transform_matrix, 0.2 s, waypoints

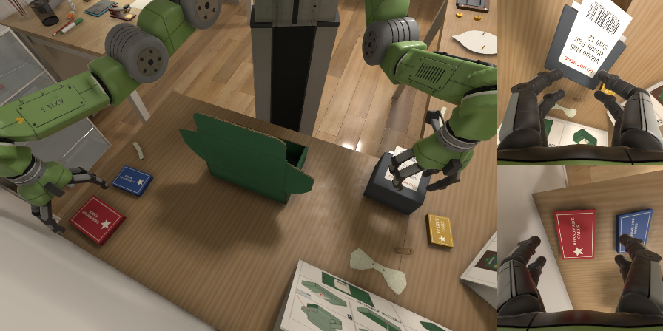R 518 -533 897, 0 0 -100, -88 48 0, 118, tips 19 -68 147, 18 67 147, -18 67 147, -18 -67 147. L 436 265 923, 0 0 -100, 1 100 0, 50, tips 18 33 147, 18 -33 147, -18 -33 147, -18 32 146. Base. Camera 739 -61 1463, -52 -9 -85, -7 100 -6
right matrix: -0.481 -0.877 -0.003 0.518 -0.877 0.481 0.003 -0.533 -0.001 0.004 -1.000 0.897; gripper: 0.118; thumb: 0.019 -0.068 0.147; index: 0.018 0.067 0.147; middle: -0.018 0.067 0.147; ring: -0.018 -0.067 0.147
left matrix: -1.000 0.007 0.003 0.436 0.007 1.000 0.001 0.265 -0.003 0.001 -1.000 0.923; gripper: 0.050; thumb: 0.018 0.033 0.147; index: 0.018 -0.033 0.147; middle: -0.018 -0.033 0.147; ring: -0.018 0.032 0.146
base: 0.000 0.000 0.000

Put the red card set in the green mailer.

right matrix: -0.481 -0.876 -0.003 0.518 -0.876 0.481 0.002 -0.533 -0.001 0.003 -1.000 0.897; thumb: 0.019 -0.067 0.147
left thumb: 0.018 0.032 0.147; index: 0.018 -0.033 0.146; ring: -0.018 0.032 0.147
base: 0.002 -0.001 0.008
